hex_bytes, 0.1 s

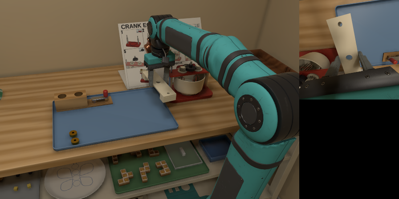R 52 537 910, 0 100 1, -91 0 -40, 54. Camera 662, 2 57 82, 100 -3 0

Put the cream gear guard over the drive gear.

7F37067067FC7FD63C9AF
